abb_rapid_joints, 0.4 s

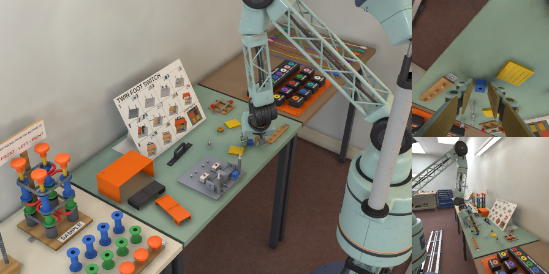R joints -12 46 144 -129 41 14, 603 -51 31, 37 -44 -82, 77 64 0, 38. Torso joints 154. Base. Camera -326 1630 1443, 46 -66 -59, -82 -57 1
MoveAbsJ [-12.4,46.2,144.2,-128.6,40.7,14.3], vmax, fine, tool0;
g_MoveTo 38.3;
Set_torso [153.9];
Set_base [0.0,0.0,0.0];

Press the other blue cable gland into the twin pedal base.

MoveAbsJ [-12.4,46.2,144.2,-128.5,40.7,14.3], vmax, fine, tool0;
g_MoveTo 0.0;
Set_base [0.0,0.1,0.0];
